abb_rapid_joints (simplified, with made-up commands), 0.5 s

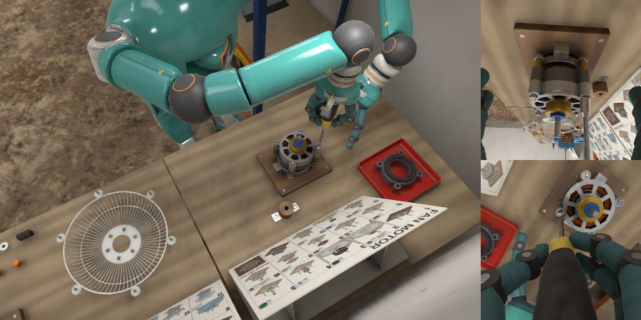R joints 132 31 -71 63 103 -104 -139, 544 31 246, 0 1 -100, -92 -39 0, 15, tips 0 -17 145, 12 15 146, -12 16 146. L joints 119 70 -90 92 -45 65 23, 527 108 134, -13 -56 -82, 97 -24 1, 126, tips 0 75 146, 12 -74 147, -12 -74 147. Torso joints 387. Base. Camera 762 -419 930, -36 30 -88, 68 73 -3
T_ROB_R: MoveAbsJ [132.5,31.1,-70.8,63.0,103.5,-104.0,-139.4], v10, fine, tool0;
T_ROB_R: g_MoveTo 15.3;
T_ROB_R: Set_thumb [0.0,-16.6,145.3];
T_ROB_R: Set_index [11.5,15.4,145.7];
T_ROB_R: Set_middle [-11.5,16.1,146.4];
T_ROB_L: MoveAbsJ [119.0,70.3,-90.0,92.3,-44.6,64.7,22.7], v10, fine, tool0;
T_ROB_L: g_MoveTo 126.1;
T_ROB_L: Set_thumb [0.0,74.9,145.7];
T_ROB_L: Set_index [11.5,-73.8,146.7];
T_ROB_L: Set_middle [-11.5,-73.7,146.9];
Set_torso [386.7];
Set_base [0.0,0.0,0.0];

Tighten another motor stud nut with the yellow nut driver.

T_ROB_R: MoveAbsJ [134.7,31.4,-75.5,61.8,107.0,-101.4,-91.3], v40, fine, tool0;
T_ROB_R: g_MoveTo 0.5;
T_ROB_R: Set_thumb [0.0,1.5,137.3];
T_ROB_R: Set_index [11.5,0.6,139.8];
T_ROB_R: Set_middle [-11.5,1.2,139.4];
T_ROB_L: MoveAbsJ [119.0,70.3,-90.0,92.3,-44.6,64.7,22.8], v10, fine, tool0;
T_ROB_L: Set_thumb [0.0,75.6,145.8];
T_ROB_L: Set_index [11.5,-72.8,146.4];
T_ROB_L: Set_middle [-11.5,-72.9,146.5];
Set_base [0.0,-0.1,0.0];
